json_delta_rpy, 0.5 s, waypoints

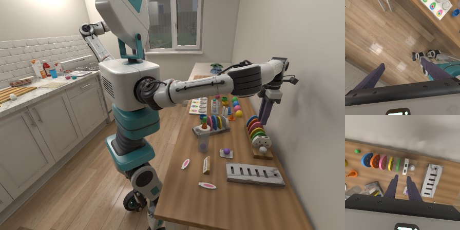R 504 -443 179, -1 1 -100, -70 -71 0, 30. L 279 415 383, 0 0 -100, 0 -100 0, 128. Base. Camera -217 -755 591, 48 73 -48, 82 -57 -4

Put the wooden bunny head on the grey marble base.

{"right": {"position": {"x": 6.7, "y": -24.0, "z": -27.9}, "rotation": {"roll": -0.5, "pitch": -0.3, "yaw": -2.3}}, "left": {"position": {"x": 0.0, "y": 0.0, "z": 0.1}}}
